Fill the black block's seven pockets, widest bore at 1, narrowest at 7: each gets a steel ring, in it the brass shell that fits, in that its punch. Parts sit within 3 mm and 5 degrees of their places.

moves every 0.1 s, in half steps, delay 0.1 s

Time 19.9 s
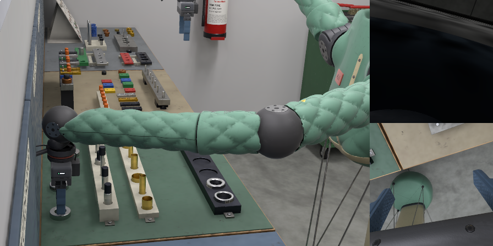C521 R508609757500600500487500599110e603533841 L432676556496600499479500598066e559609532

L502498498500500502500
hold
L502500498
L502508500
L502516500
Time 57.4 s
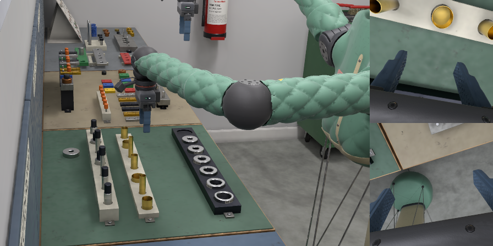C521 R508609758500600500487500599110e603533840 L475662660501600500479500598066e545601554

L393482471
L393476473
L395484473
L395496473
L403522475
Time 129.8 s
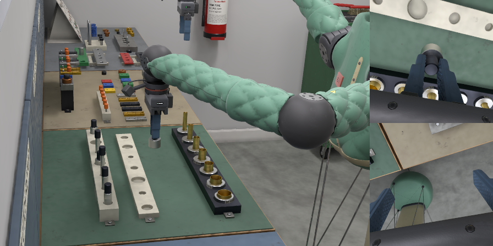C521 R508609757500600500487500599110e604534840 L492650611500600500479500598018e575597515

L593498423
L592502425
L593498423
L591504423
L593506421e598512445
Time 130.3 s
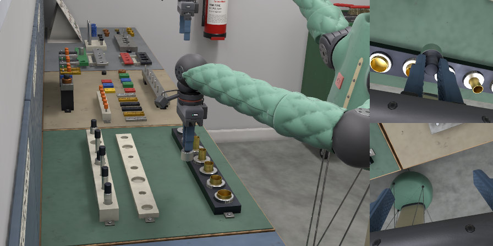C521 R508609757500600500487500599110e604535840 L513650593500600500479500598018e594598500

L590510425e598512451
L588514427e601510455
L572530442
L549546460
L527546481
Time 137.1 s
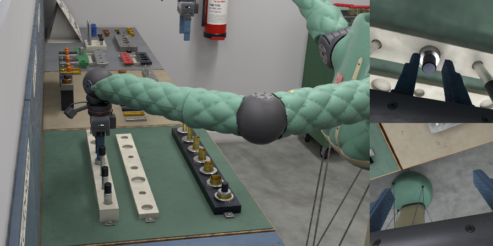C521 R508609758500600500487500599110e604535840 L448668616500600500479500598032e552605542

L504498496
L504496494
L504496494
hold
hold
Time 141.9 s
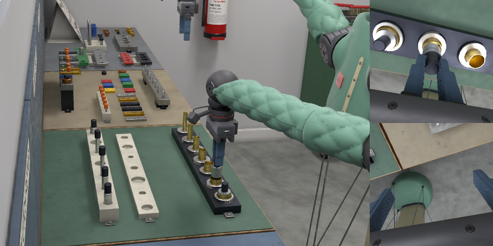C521 R508609757500600500487500599110e603535840 L531659594500600500479500598018e607602493

hold
L502500500
L502504500
L504508500
L504510500
L502520500
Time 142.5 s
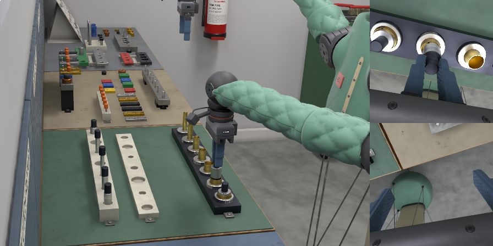C521 R508609757500600500487500599110e603535840 L531661594500600500479500598018e607603493

L502528500
L502524500
L502514500
L502506500
hold
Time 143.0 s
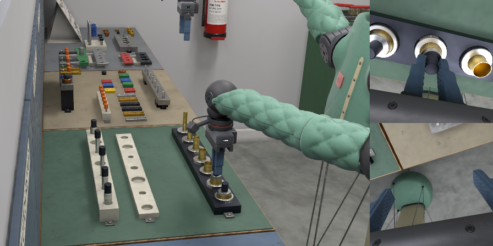C521 R508609757500600500487500599110e603535840 L531667594500600500479500598018e607605493

hold
L502498500500500500514
hold
hold
hold
hold
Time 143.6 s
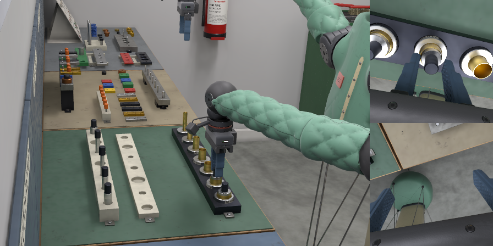C521 R508609757500600500487500599110e603535840 L531667594501600500479500598031e607606493

hold
L502482500
L500464502
L494440506e484476509
L483428515e469468517
L461436535
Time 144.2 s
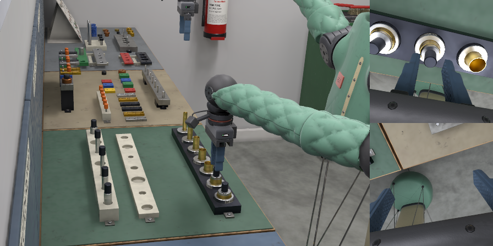C521 R508609757500600500487500599110e603535840 L530659595500600500479500598032e605601494

L438456552
L424476566
L418482571
L418486571e404490571
L418488569e408490575
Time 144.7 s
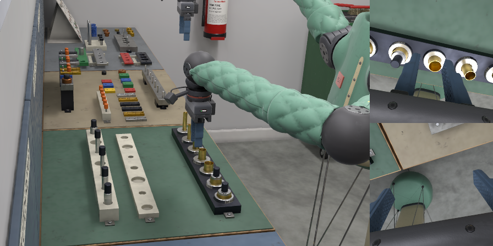C521 R508609757500600500487500599110e603535840 L515651608501600500479500598032e588598505

L420490567e416492573
L420492569
L418492571
L416494569
L418496567
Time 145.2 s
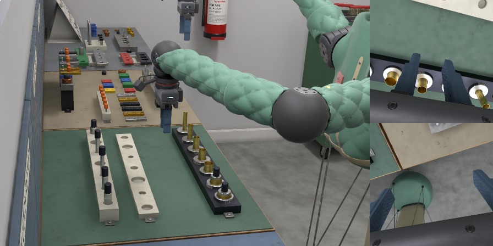C521 R508609758500600500487500599110e603535840 L490649628501600500479501598032e563595528

L420498567
L420498567
L420498567
L418498567
L416500569
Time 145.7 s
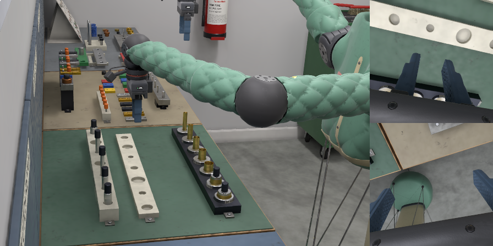C521 R508609758500600500487500599110e604535840 L469649646501600500479500598032e547596551

L416502569e448504610
L416504569
L418504565
L420512565
L432526556
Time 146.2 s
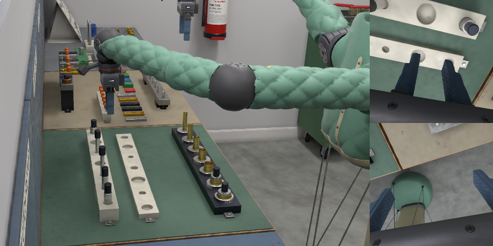C521 R508609758500600500487500599110e604534840 L448650663501600500479500598032e538596573

L447542542
L467558523
L488562508
L498546498
L502526498
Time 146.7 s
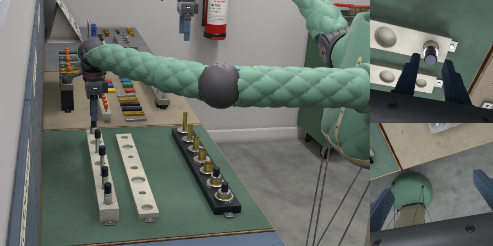C521 R508609757500600500487500599110e604534840 L436664673501600500479500598032e533604590

hold
hold
L502496498
hold
hold
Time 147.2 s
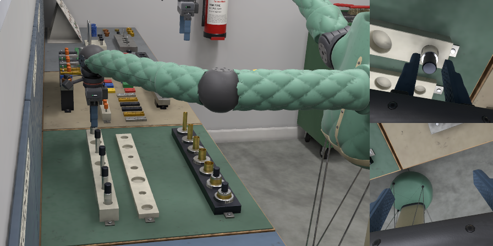C521 R508609758500600500487500599110e604534840 L436666673500600500479500598032e533605590

hold
L504496496
hold
L504496496
hold
hold
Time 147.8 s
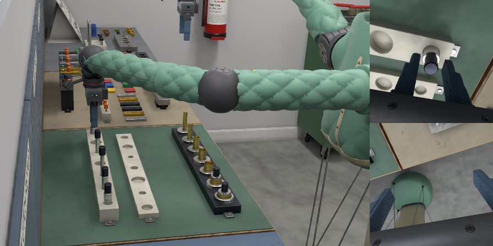C521 R508609758500600500487500599110e604534840 L436666673500600500479500598032e533605589

hold
L502496498500500502478
hold
hold
L504496498
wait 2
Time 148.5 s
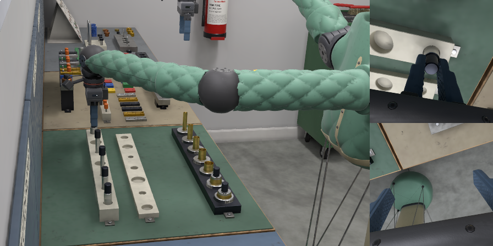C521 R508609758500600500487500599110e604534840 L436666673500600500479500598017e533605589

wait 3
L502494498
L502484498
L504472498
L508450496
L516430491
L535424475
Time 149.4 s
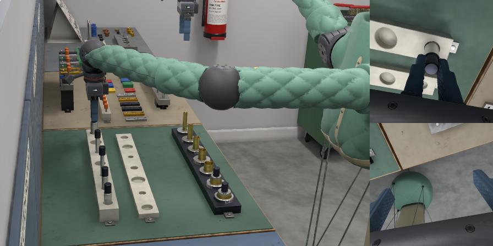C521 R508609758500600500487500599110e604534840 L438657672500600500479500598017e533600587

L561442458
L584462443
L594474437
L594480435
L596484437
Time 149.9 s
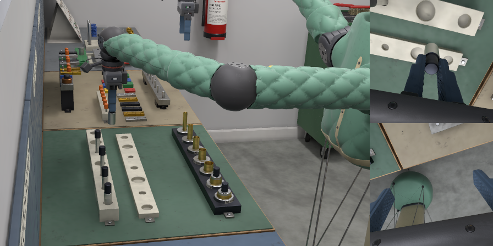C521 R508609757500600500487500599110e604534840 L457648659499600500479500598017e541595563

L598486437
L598488437e545498415
L598490437e547498419
L598490435e546502425
L596492435e550506426
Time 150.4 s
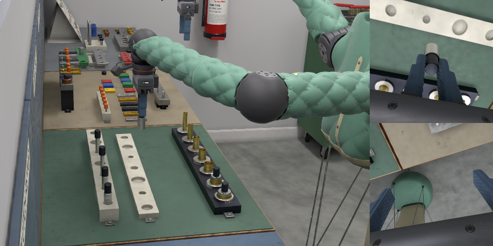C521 R508609758500600500487500599110e604534840 L481645643499600500479500598017e555593539

L596494435e552506430
L598496435e558504428
L598496437
L598496435
L596500437
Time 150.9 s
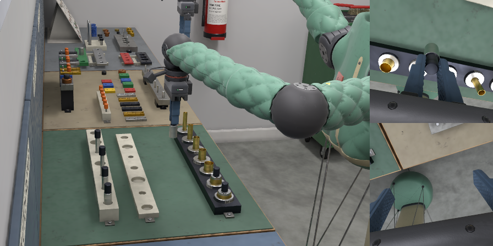C521 R508609757500600500487500599110e604535840 L503645629499600500479500598017e568593522

L596506437
L592514439
L580528447e564520448
L553542464500500498500e541522467
L531544481e519524485
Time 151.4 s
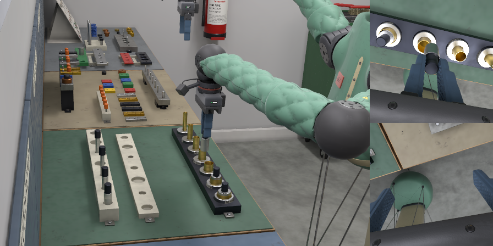C521 R509609757500600500487500599110e603535840 L526650614499600500479500598017e589597504

L512532492e502518498
L506516498
hold
hold
hold
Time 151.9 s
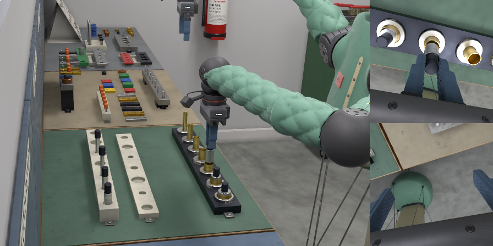C521 R508609757500600500487500599110e603535840 L528655613500600500479500598017e590599503

hold
hold
L500498498
L500498500
hold
hold
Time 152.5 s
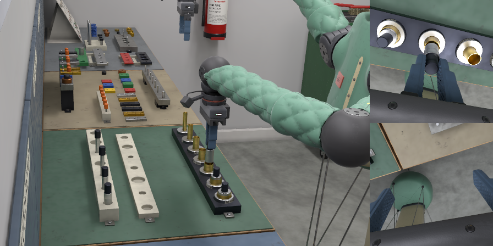C521 R508609757500600500487500599110e603535840 L527656613500600500479500598017e590600503

hold
L500500498
L500506498
L500508498
L502510500
L502514500
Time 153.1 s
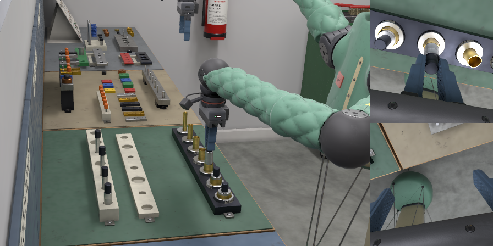C521 R508609757500600500487500599110e603535840 L527657613500600500479500598017e590600503

L504524500
L502528498
L502528498
L502518498
L502510498
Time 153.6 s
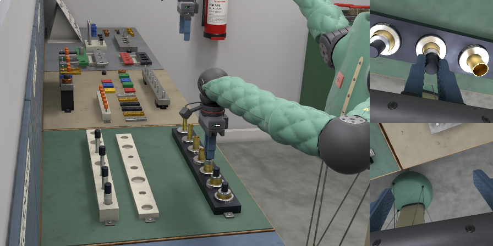C521 R508609757500600500487500599110e603535840 L527664613500600500479500598017e590604503

hold
hold
hold
L502498500500500500514
hold
hold
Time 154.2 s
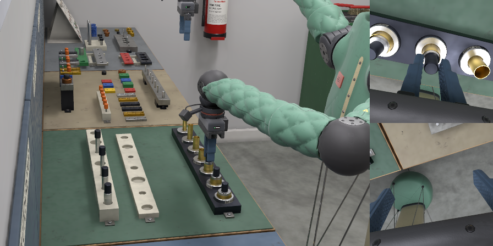C521 R508609757500600500487500599110e603535840 L527665613500600500479500598031e589604503

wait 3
L502484498
L502466498
L496440494e498474502
L486426486e500466502
L463432467e504472498
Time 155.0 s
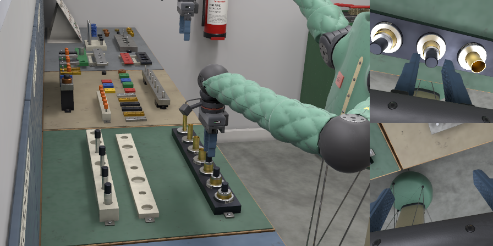C521 R508609757500600500487500599110e603535840 L526657612500600500479500598031e590599503

L444454450
L426470436
L422482431
L420488429
L418490429e488502508
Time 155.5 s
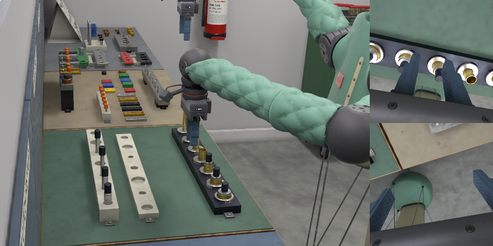C521 R508609757500600500487500599110e603535840 L509648598501600500479500598031e592598502

L420492431e486498510
L418494431e477498515
L418498431e475502517
L416496431
L418502431
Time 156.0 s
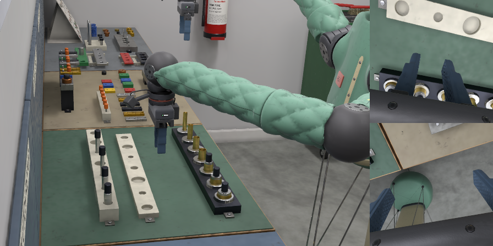C521 R508609757500600500487500599110e603535840 L487647580501600500479500598031e588597505

L420502431
L420508431
L422514433
L434532444
L449546458
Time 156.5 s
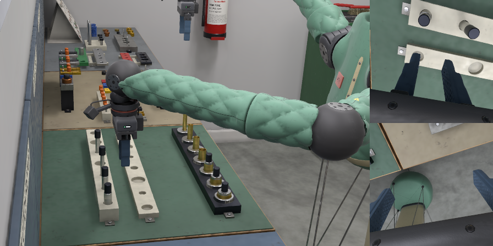C521 R508609757500600500487500599110e604535840 L468649564501600500479500598031e583599509

L471560475
L490562490e479526515
Re484494489 L502546500
L502522500
L502504500
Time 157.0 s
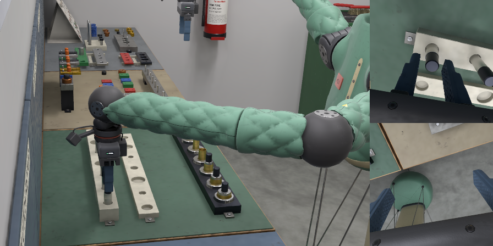C521 R508609757500600500487500599110e604534840 L461663558500600500479500598031e579603511

hold
hold
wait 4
L504496500
hold
hold
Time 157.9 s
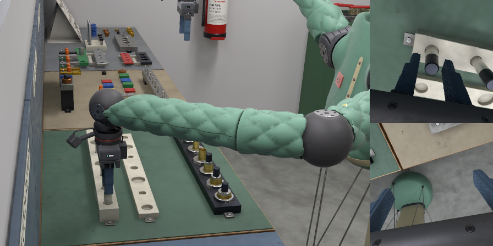C521 R508609757500600500487500599110e604535840 L461664558500600500479500598031e579603511

hold
L502498500500500500478
hold
hold
L502496500
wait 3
L502494500
L502484500
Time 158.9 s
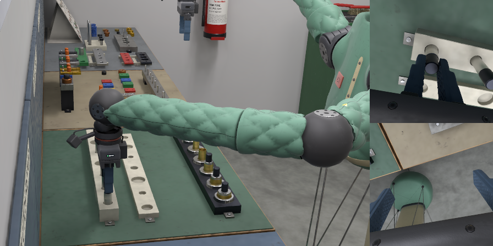C521 R508609757500600500487500599110e604535840 L461664558500600500479500598017e579603511

L504472500
L506452504
L512426510
L527422529
L546438552
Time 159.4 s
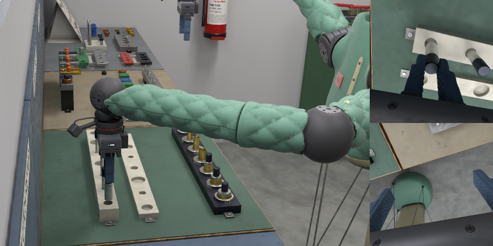C521 R508609757500600500487500599110e604535840 L462655559500600500479500598017e580600511

L562458570
L571468580
L575476584
L575480586
L575482586
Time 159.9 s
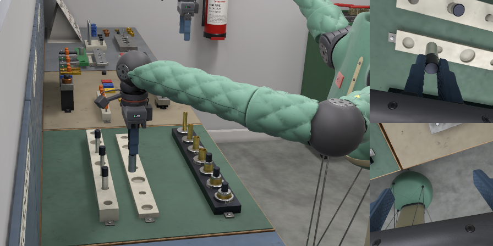C521 R508609757500600500487500599110e604535840 L477644577500600499479501598017e584596508

L575484586e494492506
L577488587
L577490587
L577490587
L575492586
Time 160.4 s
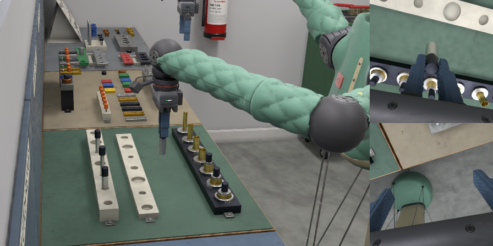C521 R508609757500600500487500599110e604535840 L498641601500600499479501598017e583594509

L575496586e475494519
L575498586e471494523
L573502584e467498527
L571512582e463506531
L558526564e469512525
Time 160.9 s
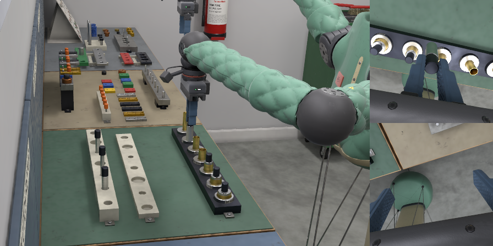C521 R508609758500600500487500599110e603534840 L515641622500600499479501598017e578592513

L541542543e475522519
L521546521e486526508
L510534504e492518506
L504514500e494514504
Le494508506
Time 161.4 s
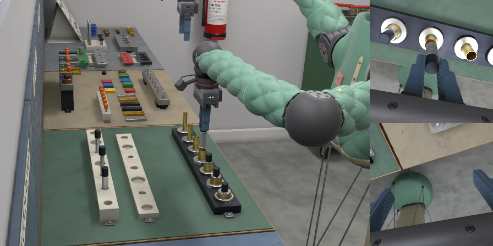C521 R508609757500600500487500599110e603534840 L523651632500600500479500598017e574595516

hold
hold
hold
hold
L502498496
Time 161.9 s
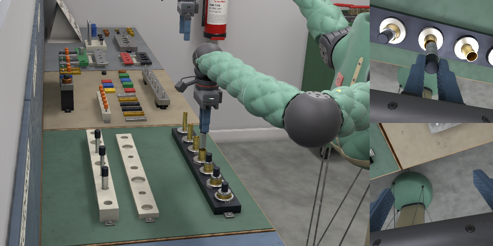C521 R508609758500600500487500599110e604535840 L523651632500600500479500598017e574596516

L502498496
L502498496
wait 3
L504500498
L504504498
L504508498
